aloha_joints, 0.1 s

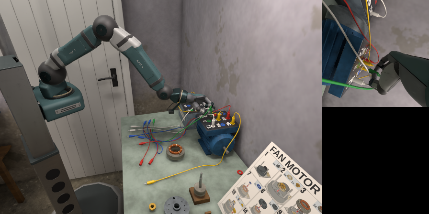R joints 47 51 95 -41 -72, 537 -560 212, 7 -92 -39, 100 4 8, 0, tips 18 37 106, 19 58 108, 6 45 63. Torso joints 754. Base. Camera -112 -967 657, 56 67 -49, 75 -66 -3
[0.827, 0.893, 1.658, -0.716, -1.261, 0.00, 0.018, 0.037, 0.106, 0.019, 0.058, 0.108, 0.006, 0.045, 0.063, 0.754, 0.000, 0.000, 0.000]

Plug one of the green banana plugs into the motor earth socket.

[0.825, 0.890, 1.648, -0.694, -1.288, 0.00, 0.020, 0.052, 0.097, 0.021, 0.043, 0.099, 0.006, 0.045, 0.063, 0.754, 0.000, 0.000, 0.000]
